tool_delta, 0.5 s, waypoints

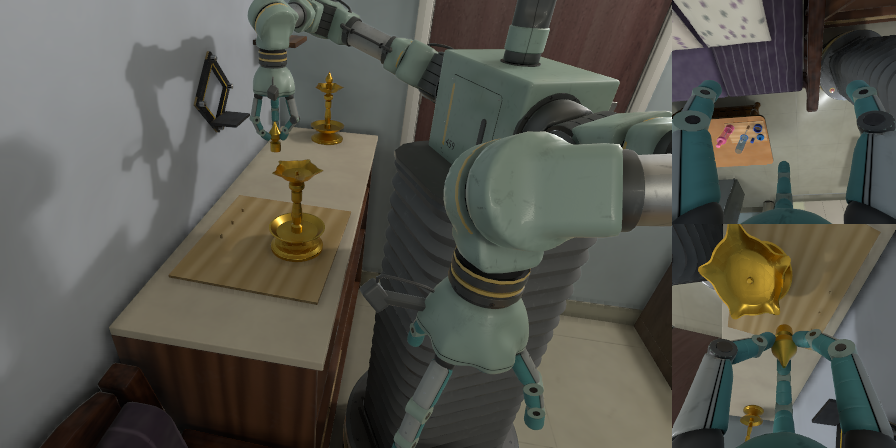R -125 340 925, 0 100 0, -92 0 40, 24, tips 0 -20 146, 18 9 146, -17 10 146. L 134 371 266, 0 100 0, -27 0 96, 142, tips 0 82 147, 71 -41 147, -71 -41 147. Base. Camera 624, 2 53 85, 100 -5 0

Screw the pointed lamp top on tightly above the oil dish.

R536426500501499466485t500514493i480489488m520489488 L500499500500500500500 B500500500
